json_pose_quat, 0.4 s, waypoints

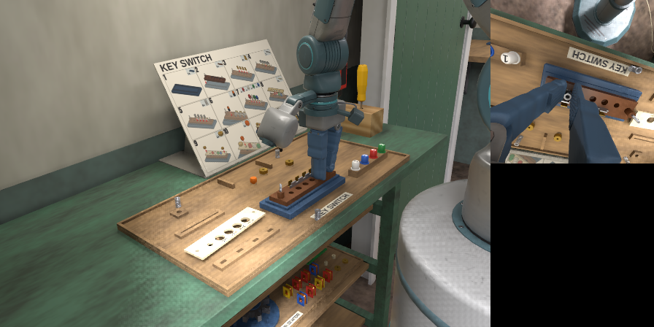R 458 24 52, 0 1 -100, -39 92 1, 12. Camera -243 485 442, 85 -35 -40, -41 -91 -6
{"arm": {"position": [0.458, 0.024, 0.052], "rotation": [0.001, 0.200, -0.980, -0.005], "gripper": 0.012}}

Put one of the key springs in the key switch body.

{"arm": {"position": [0.457, 0.026, 0.060], "rotation": [0.000, 0.200, -0.980, -0.004], "gripper": 0.026}}
